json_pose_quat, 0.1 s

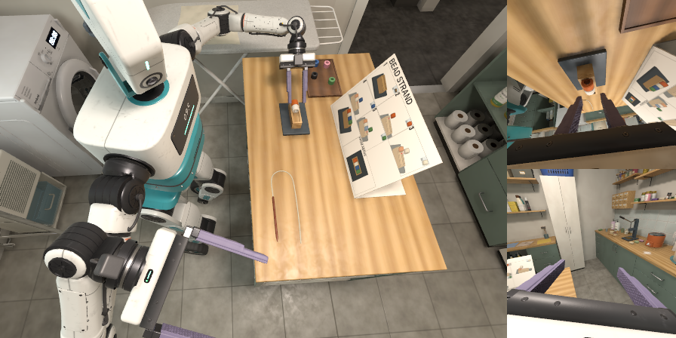R 372 -407 431, 95 -12 -29, -18 -96 -19, 128. L 450 304 96, 16 -75 -64, 98 18 4, 44. Base. Camera 381 -396 891, -6 43 -90, 99 15 1
{"right": {"position": [0.372, -0.407, 0.431], "rotation": [0.023, -0.792, 0.132, -0.595], "gripper": 0.128}, "left": {"position": [0.450, 0.304, 0.096], "rotation": [0.337, 0.587, 0.689, -0.259], "gripper": 0.044}, "base": [0.000, 0.000, 0.000]}

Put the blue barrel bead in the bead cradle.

{"left": {"position": [0.453, 0.314, 0.117], "rotation": [0.306, 0.629, 0.681, -0.219]}}
